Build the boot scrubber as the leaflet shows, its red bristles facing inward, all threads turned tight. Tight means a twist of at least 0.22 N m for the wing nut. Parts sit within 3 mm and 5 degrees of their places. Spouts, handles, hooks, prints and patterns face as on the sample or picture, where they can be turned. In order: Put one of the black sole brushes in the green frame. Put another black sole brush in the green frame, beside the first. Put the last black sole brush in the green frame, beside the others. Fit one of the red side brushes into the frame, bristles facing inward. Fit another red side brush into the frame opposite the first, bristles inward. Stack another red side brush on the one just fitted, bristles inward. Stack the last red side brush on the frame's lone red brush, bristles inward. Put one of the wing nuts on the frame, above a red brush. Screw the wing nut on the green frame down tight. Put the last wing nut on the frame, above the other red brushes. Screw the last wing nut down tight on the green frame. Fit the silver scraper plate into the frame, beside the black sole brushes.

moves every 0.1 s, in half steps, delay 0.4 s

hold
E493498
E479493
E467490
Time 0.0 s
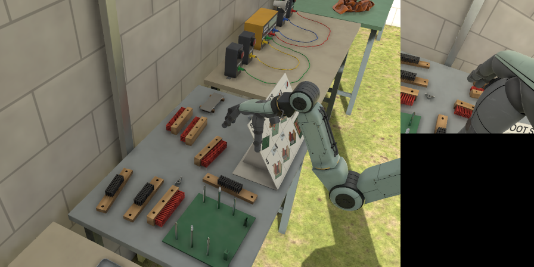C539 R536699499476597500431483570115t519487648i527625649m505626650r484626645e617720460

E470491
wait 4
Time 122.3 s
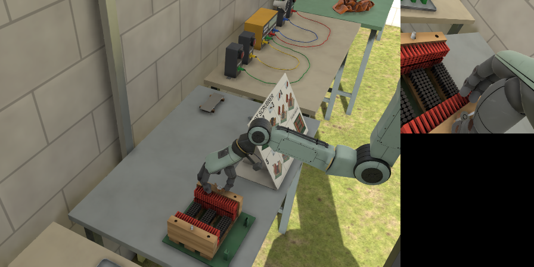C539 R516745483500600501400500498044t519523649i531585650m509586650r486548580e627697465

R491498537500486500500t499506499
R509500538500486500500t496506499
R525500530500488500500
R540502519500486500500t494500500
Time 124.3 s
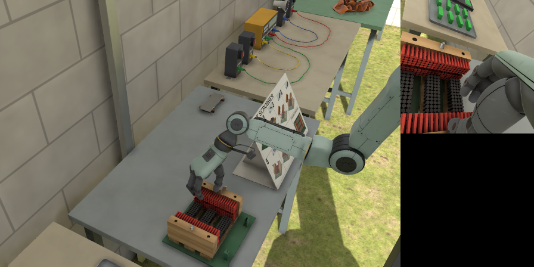C539 R509745484500600500414500448039t525528648i531585650m509586650r486548580e612693473

R537500474500486500500t500493501
R524500462499486498500t502493501
R513500465499486498500t505495501
R508502474499484498500t509497501
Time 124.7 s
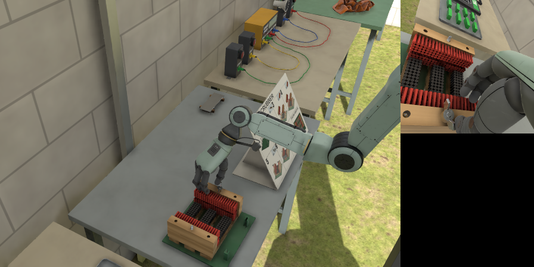C539 R516745488500600500420500439034t516532648i531585650m509586650r486548580e615694473

R508502483499484498500t513501501
R510502489499484498500t516504501
R511500508499482498500t518506501
R509500533497480499500t519508501
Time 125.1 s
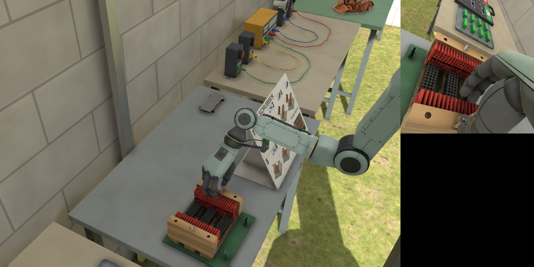C539 R519745482499600501428500431044t508522648i531585650m509586650r486548580e616694472

R504500533497482499500t514508500
R501500517500486500500t504505499
R500500504502492499500t495501499
Rt492499500
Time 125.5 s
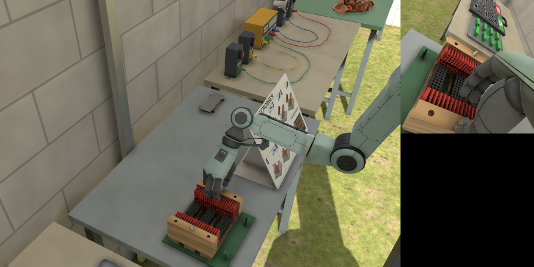C539 R521745483500600500439500421044t519522649i531585650m509586650r486548580e612693475

R500498500500500500500t493498500
R500500500
Rt498503500i500496500m500496500
Rt499507500i500493500m500493500
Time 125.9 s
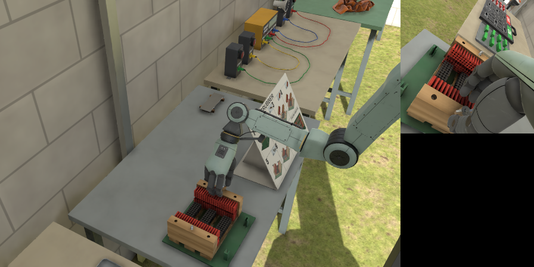C539 R521745486500600500447500415038t525528648i531585650m509586650r486548580e610692476

Rt500510500i500490500m500490500
Rt500503500i500499500m500499500r500500499
Rt500499500i500500501m500499500r501500500
Rt500501500i500498500m500498500
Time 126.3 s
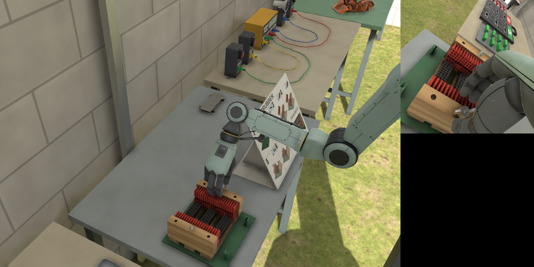C539 R521745486500600500447500416036t520528649i531583650m508584650r486548580e610692476

Rt500501500i500499500m500499500
Rt500507499i500497499m500497499r500500499
Rt500501500i500498500m500498500r499500500
Rt500501500i500499500m500499500
